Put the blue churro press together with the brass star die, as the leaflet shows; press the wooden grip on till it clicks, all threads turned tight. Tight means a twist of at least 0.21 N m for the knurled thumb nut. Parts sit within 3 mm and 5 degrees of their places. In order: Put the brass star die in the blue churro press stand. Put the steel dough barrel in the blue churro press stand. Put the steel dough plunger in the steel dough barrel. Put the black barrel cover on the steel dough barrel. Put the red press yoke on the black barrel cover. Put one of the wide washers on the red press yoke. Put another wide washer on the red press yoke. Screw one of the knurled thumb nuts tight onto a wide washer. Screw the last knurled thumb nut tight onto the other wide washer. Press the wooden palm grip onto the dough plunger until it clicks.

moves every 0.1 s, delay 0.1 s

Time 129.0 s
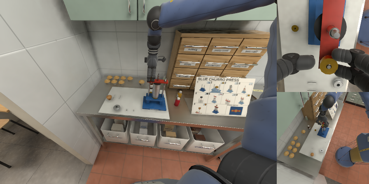C541 R523591393500600500489500401029t500476658i515529661m485526661e617480345 E486540

R483500488i500493499
R503500487i500493499m500499500
R520498488i500497499
R530497491i500499500
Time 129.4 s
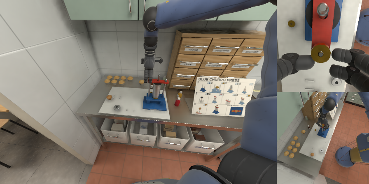C541 R523592388500600500489500401028t500472659i515522660m485522660e620480344 E486540

R526499497t500504499i500501500
R513499506e507503498
R494498513e490499506
R477499514e477498513
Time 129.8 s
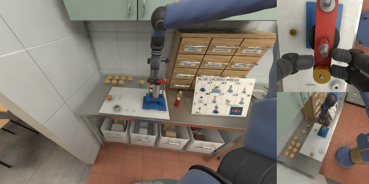C541 R528592391500600500489500401026t500476658i515523660m485527661e622481343 E486540

R470500508e475498513
R471500496m500493498e480498510
R483499489i500494499
R503499486i500493498
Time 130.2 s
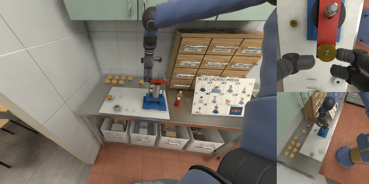C541 R519592390500600500489500401025t500476658i515525661m485523660e615479346 E486540

R520498487i500497499m500501500
R530497491i500499500m500501500
R527499497i500501500
R513499506t500505498e507503498
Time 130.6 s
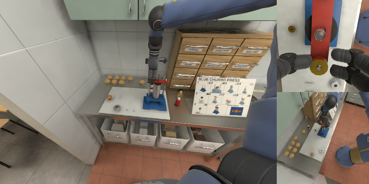C541 R529592388500600500489500401026t500474659i515522660m485523660e625482341 E486540

R494499513e489498506
R477499514
R470499508t500499500m500496499
R472500496m500492498
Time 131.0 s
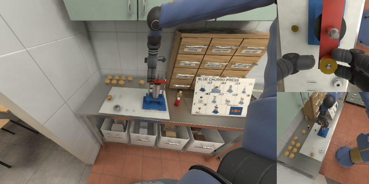C541 R523592393500600500489500401029t500476658i515529661m485526661e617480346 E486540

R483499489i500494499m500496499
R503500486i500493499m500499500
R520498487i500497499e522503489
R530498491i500499500e528505486
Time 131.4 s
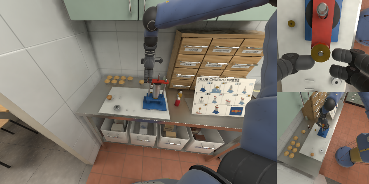C541 R523592388500600500489500401028t500472659i515522660m485522660e620480343 E486540

R526499497t500504499i500501500
R513499506t500506498
R494498514
R477499515t500501500
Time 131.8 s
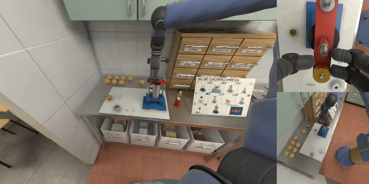C541 R529592390500600500489500401025t500476658i515523660m485524661e624482342 E486540

R470499508
R471500496m500492497e480496509
R483499488t500499500i500494499m500496499
R503499486i500493498m500499499
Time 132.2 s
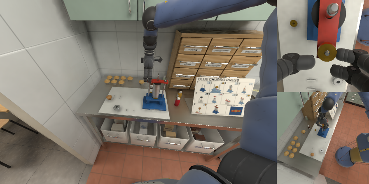C541 R519592390501600500489500401025t500476658i515525661m485522660e615480346 E486540

R520498488i500497499m500501500
R530498491i500499500
R527499497
R513499506t500505498e507503498
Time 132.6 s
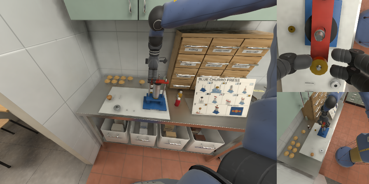C541 R529592388500600500489500401027t500474659i515523660m485523660e625482341 E486540

R493499513e489498506
R476499514t500501500
R470499508m500496499
R472500496m500493499
